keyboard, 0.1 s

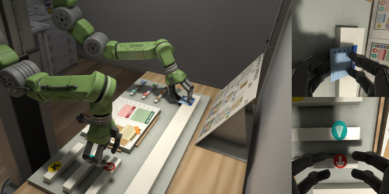R -106 586 565, 0 100 0, 43 0 90, 42, tips 19 -30 132, 18 27 131, -18 28 131, -18 -27 130. L 209 616 973, 46 86 -22, 78 -51 -37, 29, tips 19 23 146, 18 -23 147, -18 -22 146, -18 23 147. Base. Camera 657, 2 53 85, 100 -5 0

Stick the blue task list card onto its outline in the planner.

R> x7 thumb 0 -3 4 index 0 -8 -3 middle 0 -8 -3 ring 0 8 -3 L> a1 r2 x9
